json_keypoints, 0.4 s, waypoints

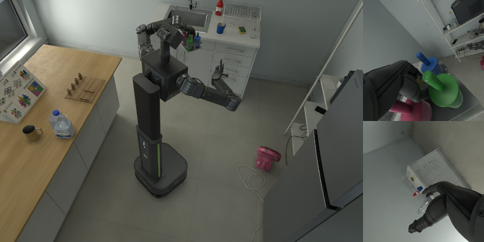R 582 -67 367, 67 53 52, 53 15 -83, 75, tips 12 -5 104, 20 83 105, 5 83 105, -8 34 55, -18 33 50. L 507 207 481, 18 -5 -98, -95 25 -19, 11, tips 12 -23 104, 14 -54 105, 5 -38 53, -9 -36 47, -18 -35 43. Base. Camera -812 -996 1611, 47 44 -77, 73 -69 5
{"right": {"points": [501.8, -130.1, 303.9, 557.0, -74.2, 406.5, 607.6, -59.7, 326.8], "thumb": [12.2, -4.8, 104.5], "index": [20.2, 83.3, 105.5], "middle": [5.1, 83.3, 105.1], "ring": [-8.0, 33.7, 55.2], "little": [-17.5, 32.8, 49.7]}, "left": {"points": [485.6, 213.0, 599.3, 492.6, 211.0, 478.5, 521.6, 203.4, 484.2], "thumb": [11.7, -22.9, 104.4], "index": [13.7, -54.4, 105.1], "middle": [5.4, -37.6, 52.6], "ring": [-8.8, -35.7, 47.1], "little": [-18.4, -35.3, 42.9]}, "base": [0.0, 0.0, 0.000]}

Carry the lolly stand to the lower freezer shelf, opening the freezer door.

{"right": {"points": [501.3, -130.9, 304.1, 556.4, -75.0, 406.7, 607.2, -60.5, 327.0], "thumb": [12.2, -4.3, 104.5], "index": [20.1, 83.0, 105.5], "ring": [-8.1, 34.0, 55.0], "little": [-17.3, 32.9, 49.2]}, "left": {"points": [484.8, 212.2, 601.3, 496.9, 208.9, 481.6, 515.9, 203.9, 485.3], "thumb": [13.4, -35.3, 100.5], "index": [14.9, -43.9, 102.0], "middle": [5.4, -37.1, 53.3], "ring": [-8.5, -35.6, 46.9], "little": [-18.1, -35.3, 42.8]}, "base": [10.9, -4.3, -0.035]}
